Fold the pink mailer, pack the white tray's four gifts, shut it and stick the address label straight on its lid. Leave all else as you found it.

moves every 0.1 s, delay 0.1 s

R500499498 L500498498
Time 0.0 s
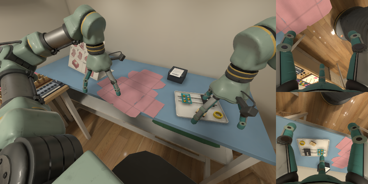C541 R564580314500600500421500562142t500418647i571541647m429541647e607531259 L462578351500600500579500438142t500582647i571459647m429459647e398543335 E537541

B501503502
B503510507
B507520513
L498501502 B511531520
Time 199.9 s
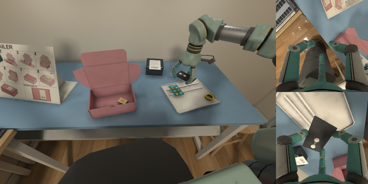C546 R559597370500600500425500434071t500450647i534520646m465522646e606535317 L398543317496599517510484598044t500530647i525485647m474485647e374499243 E485546

R465495482500482501500
R465496482499483501500e484493510
R465498482499482500500
R465498482500482500500
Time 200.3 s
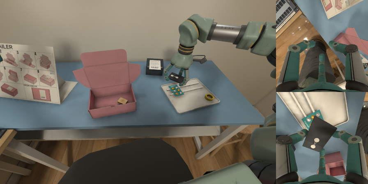C546 R547596365500600500440500420071t500450647i534520646m465522646e602534319 L398543317496599517510484598044t500530647i525485647m474485647e374499243 E485546

R465499481500482500500
R465499482500483501500
R466499482500483501500
R465498482500482501500
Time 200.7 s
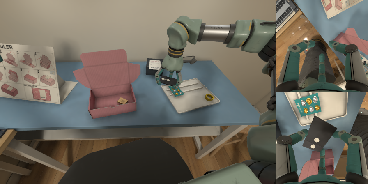C546 R535596359500600500458500409071t500450647i534520646m465522646e597532323 L398543317496599517510484598044t500530647i525485647m474485647e374499243 E485546

R466499482500482500500
R465499482500482500500
R465499483500482500500
R464498483500482500500
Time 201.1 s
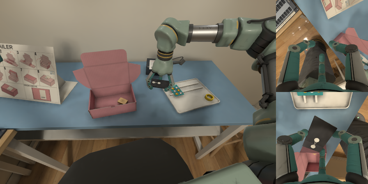C546 R523596353500600500477500403071t500450647i534520646m465522646e589531327 L398543317496599517510484598044t500530647i525485647m474485647e374499243 E485546

R464498485500483500500
R464498486500483501500
R464499488500483501500
R464499489500484501500
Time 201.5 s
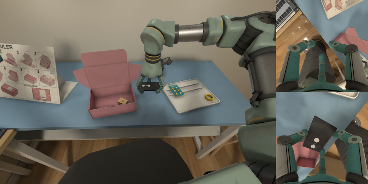C546 R511595349500600500498500400071t500450647i534520646m465522646e580529330 L398543317496599517510484598044t500530647i525485647m474485647e374499243 E485546

R463499491500486500500
R462499493500488500500
R462499495500490500500
R462499496500491501500
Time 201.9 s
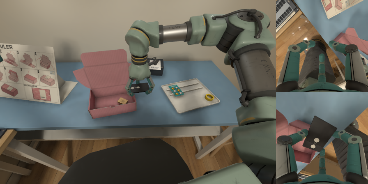C546 R498596346500600500514500401071t500450647i534520646m465522646e569529334 L398543317496599517510484598044t500530647i525485647m474485647e374499243 E485546

R462500496
R462501496
R462501496501499500500
R462501497
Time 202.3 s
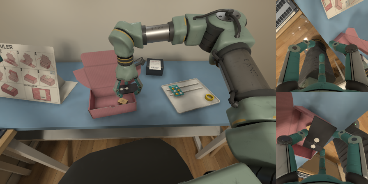C546 R485596345500600499520499402071t500450647i534520646m465522646e556529336 L398543317496599517510484598044t500530647i525485647m474485647e374499243 E485546

R463502497
R464504497
R464505496
R464506496
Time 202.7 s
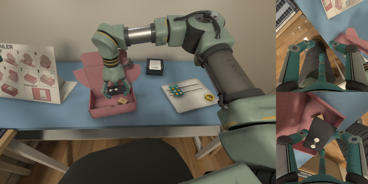C546 R473597345500600500521500402071t500450647i534520646m465522646e544530336 L398543317496599517510484598044t500530647i525485647m474485647e374499243 E485546

R462507496
R462508497
R472506497
hold
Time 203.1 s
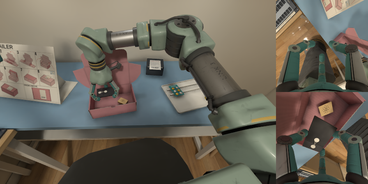C546 R459600344500600500521500402071t500450647i534520646m465522646e531532335 L398543317496599517510484598044t500530647i525485647m474485647e375499243 E485546

R497500499
hold
hold
hold
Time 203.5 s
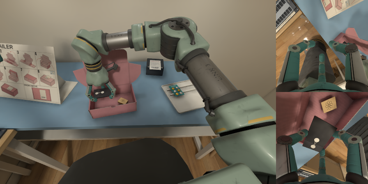C546 R457601344500600500521500402071t500450647i534520646m465522646e527533334 L398543317496599517510484598044t500530647i525485647m474485647e375499243 E485546

hold
hold
R502499499
R503499499
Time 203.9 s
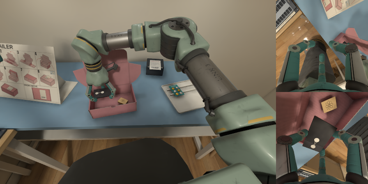C546 R457601344500600500521500402071t500450647i534520646m465522646e527533334 L398543317496599517510484598044t500530647i525485647m474485647e375499243 E485546

hold
hold
hold
R501514501
R500529503
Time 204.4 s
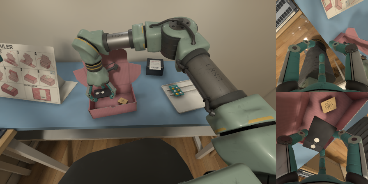C546 R458601344500600500521500402071t500450647i534520646m465522646e527533334 L398543317496599517510484598044t500530647i525485647m474485647e375499243 E485546

R501543503
R501545502
R501542500
R501536499
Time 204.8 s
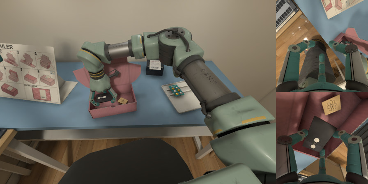C546 R457613345500600500521500402071t500450647i534520646m465522646e526541336 L398543317496599517510484598044t500530647i525485647m474485647e375499243 E485546

R501528498500500500500
R502521499
R502512499
hold
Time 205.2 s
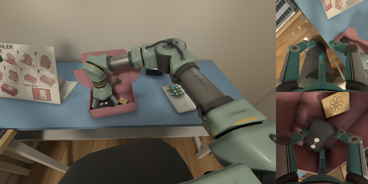C546 R457624345500600500521500402071t500450647i534520646m465522646e525548336 L398543317496599517510484598044t500530647i525485647m474485647e375499243 E485546

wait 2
Rt500507499i500497500m502495499
Rt500501500i500500501m501500500
Rt500499500i501501500m499501500
Rt500498500i503501500m497501500
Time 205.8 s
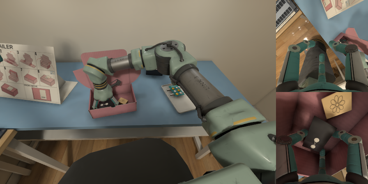C546 R457625345500600500521500402072t500449647i534520646m465522646e526549336 L398543317496599517510484598044t500530647i525485647m474485647e375499243 E485546

Rt500497500i504502500m496501500
Rt500493500i512506500m488505500
Rt500489500i518510500m483508500
Rt500494500i518511500m483508500
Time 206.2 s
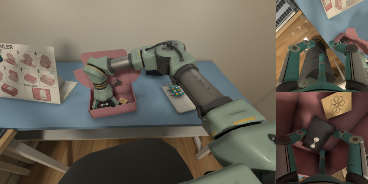C546 R458625345500600500521500402081t500445647i538522646m461524646e526549336 L398543317496599517510484598044t500530647i525485647m474485647e375499243 E485546

Rt500501500i514508499m487506500
Rm492504500
Ri498499500
Rt500502500i496498501m499501500
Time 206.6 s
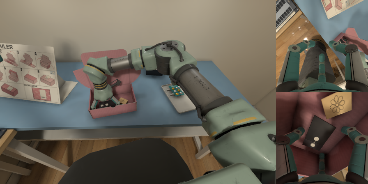C546 R458625345500600500521500402110t500441647i557533646m444532646e526549336 L398543317496599517510484598044t500530647i525485647m474485647e375499243 E485546

Rt500507500i489494502m510494501
Rt500515499i481489500m522488500
R501495499t500523497i470483497m532482497
R501488500t500519497i473484495m529484495
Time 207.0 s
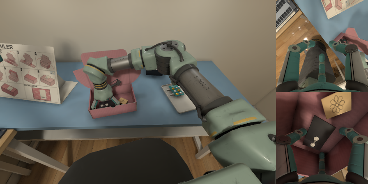C546 R457625345500600500521500402093t500449647i548527647m451528647e526549336 L398543317496599517510484598044t500530647i525485647m474485647e375499243 E485546

R501478499t500486500i514507500m487506500
R501469499t500479501i526512501m474512501
R502461497
R502456495t500496500i508504500m492504500
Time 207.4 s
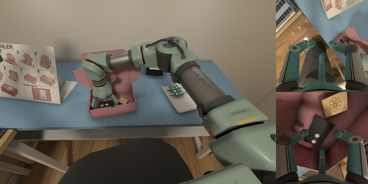C546 R457620345500600500521500402089t500445647i544525647m456526647e526545336 L398543317496599517510484598044t500530647i525485647m474485647e375499243 E485546

R502453493t500502500i499500500m501500500
R502452493t500503500i498499500
R503461494m502499500
R502475496
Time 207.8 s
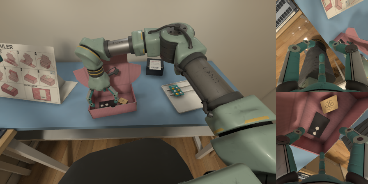C546 R458605343500600500521500402103t500441647i551530647m448530647e527536335 L398543317496599517510484598044t500530647i525485647m474485647e375499243 E485546

hold
hold
hold
R514497501t500502500i498499500m502499500
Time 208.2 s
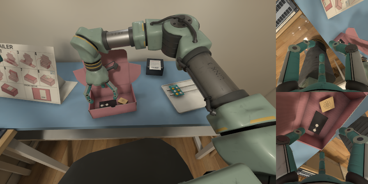C546 R458599343500600500521500402102t500441647i551529646m449530647e528532334 L398543317496599517510484598044t500530647i525485647m474485647e375499243 E485546

R527495502t500504500i493496500m507496500
R539493503t500502500i498499500m502499500
R542493503t500506500i491495500m508495500
R542493503t500499500i502501500m498501500
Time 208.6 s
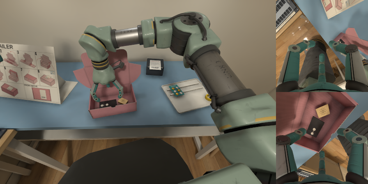C546 R466598343500600500521500402094t500444647i547527647m453527647e534531335 L398543317496599517510484598044t500530647i525485647m474485647e375499243 E485546

R541495503500501500500
R541496503500502500500t500497500
R541496503500503500500
R541496503500506500500
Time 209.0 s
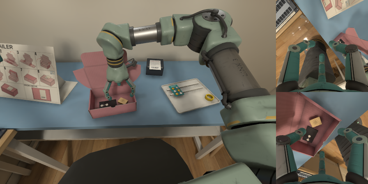C546 R480596344500600500519500402096t500444647i548528647m452528647e548529336 L398543317496599517510484598044t500530647i525485647m474485647e374499243 E485546

R541497503499510500500
R541498503499513500500
R542499503500516500500
R548499506500523499500
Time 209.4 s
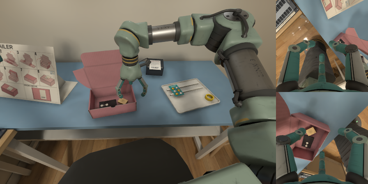C546 R493596346499600500508500400096t500443647i549528647m451528647e561529335 L398543317496599517510484598044t500530647i525485647m474485647e374499243 E485546

R556499509500531499500
R562499514500537500500
R563499519500539500500
R562499525500540500500
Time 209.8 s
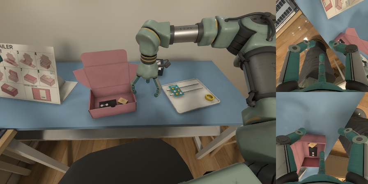C546 R511596349500600500473500404096t500443647i549528647m451528647e577530332 L398543317496599517510484598044t500530647i525485647m474485647e374499243 E485546

R560501529500540500500
R558505532500540499500
R557510534500540499500
R556517535500539499500e522512490
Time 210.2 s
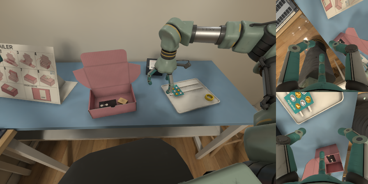C546 R531597359500600500433500426097t500443647i549528647m451528647e592533326 L398543317496599517510484598044t500530647i525485647m474485647e374499243 E485546

R555523535500538500500
R549527530500534500500
R541525525500529500500
R526517515501519499500
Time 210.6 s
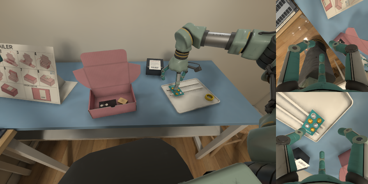C546 R549605370500600499408499461097t500443647i549528646m451528647e600538322 L398543317496599517510484598044t500530647i525485647m474485647e374499243 E485546

hold
R503501501
hold
hold
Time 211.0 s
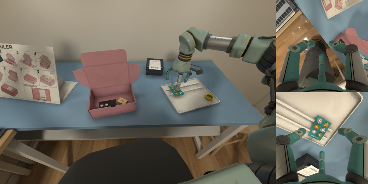C546 R554608373500600500404500473097t500443647i549528646m451528647e602541321 L398543317496599517510484598044t500530647i525485647m474485647e374499243 E485546

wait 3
R499498499
R498498499
hold
hold
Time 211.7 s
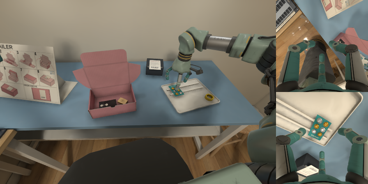C546 R553608373500600500404500473097t500443647i549528646m451528647e601541322 L398543317496599517510484598044t500530647i525485647m474485647e374499243 E485546

hold
hold
R500514499
R500528500
R500537500500499500500
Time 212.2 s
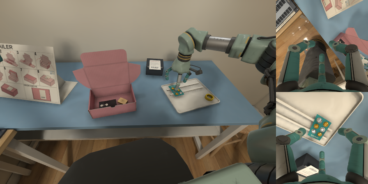C546 R553610373500600500404500473097t500443647i549528646m451528647e601541322 L398543317496599517510484598044t500530647i525485647m474485647e374499243 E485546

R500533500
R500525499
R500518498
R500511498
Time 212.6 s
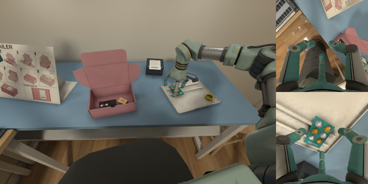C546 R553621373500600500404500472097t500443647i549528646m451528647e601548323 L398543317496599517510484598044t500530647i525485647m474485647e374499243 E485546

hold
hold
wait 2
Rt500506500i495498500m504498500
hold
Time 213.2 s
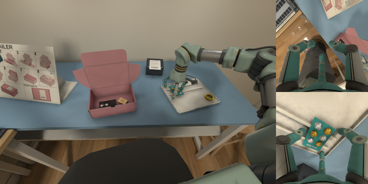C546 R553624373500600500404500472096t500444647i549528646m451528647e601549323 L398543317496599517510484598044t500530647i525485647m474485647e374499243 E485546

Ri495497500m504498500
Rt500504500i496497500m504497500
Rt500504500i496497500m504497500
Rt500504500i496497500m504497500
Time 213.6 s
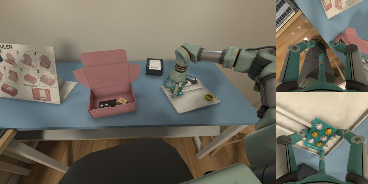C546 R553624373500600500404500472083t500450647i543525646m456525647e601549323 L398543317496599517510484598044t500530647i525485647m474485647e374499243 E485546

Rt500505500i496498500m504498500
Rt500499500i499500500m504498500
Rt500499500i501500500m504497500
Ri501500500m504497500
Rt500505499i496497499
Rt500509499i491495499m506496499
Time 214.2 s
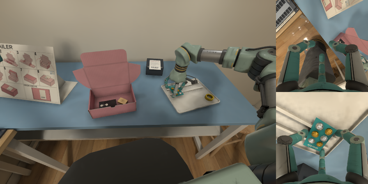C546 R553624373500600500404500472078t500451647i541524647m461523647e601549323 L398543317496599517510484598044t500530647i525485647m474485647e374499243 E485546

Rt500512499i488493498m510494498
Ri491493499
Rt500512498i492492498m509492497
Rt500513498i491491498m506494499
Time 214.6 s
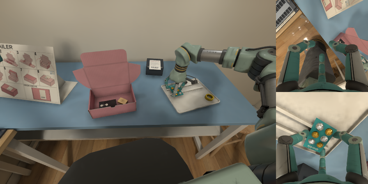C546 R553624373500600500404500472067t500455647i533523646m468521646e601549323 L398543317496599517510484598044t500530647i525485647m474485647e374499243 E485546

Rt500511499i490491498m507495499
Rt500508499i489491497m508495499
Rm509495498
Rt500503499i491496498
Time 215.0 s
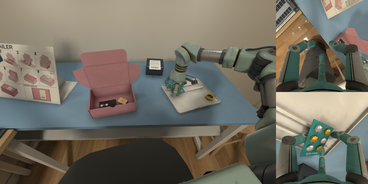C546 R553624373500600500404500472053t500466645i531517646m469515646e601549323 L398543317496599517510484598044t500530647i525485647m474485647e374499243 E485546

hold
R500498499
hold
hold
R500497499
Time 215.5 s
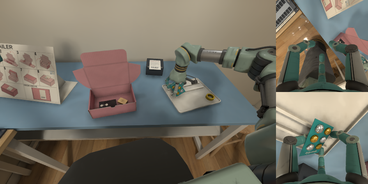C546 R553623373500600500404500472050t500469644i531515646m470514645e601549323 L398543317496599517510484598044t500530647i525485647m474485647e374499243 E485546

R500495499
R500490499
R500484499m508499498
R500475499
R499465499
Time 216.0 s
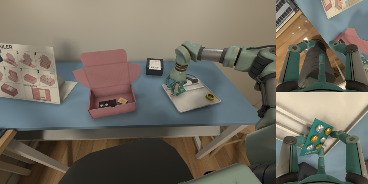C546 R553621373500600500404500472050t500469644i531515646m470514645e601548323 L398543317496599517510484598044t500530647i525485647m474485647e374499243 E485546

R499465499
R499475499
Rt500505500i491496498m509497498
R500497499t500506500i494497499m506497499
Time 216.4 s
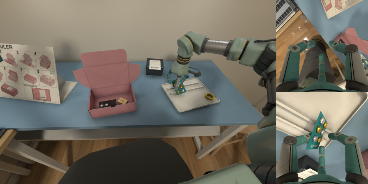C546 R553611373500600500404500472041t500469644i524513644m476514644e601543322 L398543317496599517510484598044t500530647i525485647m474485647e374499243 E485546

Rt500500502i501501503m499501503
Rt500500502i501501503m498501503
Rt500501502i500500503m499500503
Rt500503501i497498501m502498501
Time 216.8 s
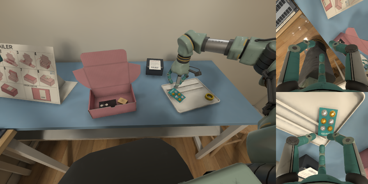C546 R553611373500600500404500472036t500472646i522512646m478513646e601543322 L398543317496599517510484598044t500530647i525485647m474485647e374499243 E485546

Rt500504500i496498500m504498500
Rt500493500i508505500m493504500
Rt500484500i516510500m485509500
Rt500477500i523513500m478513500
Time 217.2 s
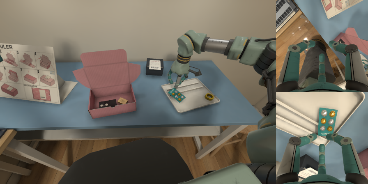C546 R553611373500600500404500472033t500474647i520512647m479512647e601543322 L398543317496599517510484598044t500530647i525485647m474485647e374499243 E485546

Rt500483500m483510500
hold
hold
hold
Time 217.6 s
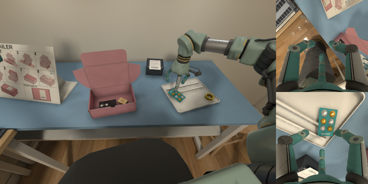C546 R553611373500600500404500472081t500451647i542524647m458524647e601543322 L398543317496599517510484598044t500530647i525485647m474485647e374499243 E485546

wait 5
R500496499
R500491499
R500488499
hold
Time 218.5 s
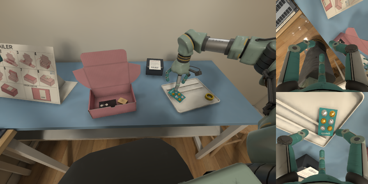C546 R553610373500600500404500472083t500451647i543525647m457525647e601543322 L398543317496599517510484598044t500530647i525485647m474485647e374499243 E485546

hold
hold
hold
R503501491504508502500
R505503482509515505500
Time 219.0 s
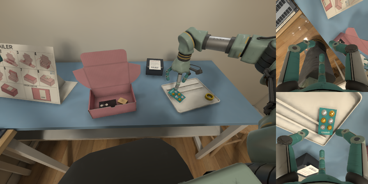C546 R553608373500600500404500472083t500451647i543525647m457525647e601542322 L398543317496599517510484598044t500530647i525485647m474485647e374499243 E485546

R508506475512521507500
R508505475512521507500
R506504482508515505500
R502501491504508503500
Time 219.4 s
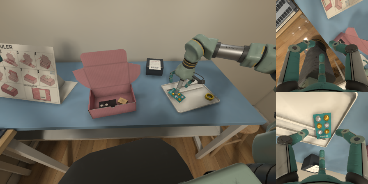C546 R555610367495599513400496494083t500451647i543525647m457525647e611546315 L398543317496599517510484598044t500530647i525485647m474485647e374499243 E485546

hold
hold
R500499499500500500500
hold
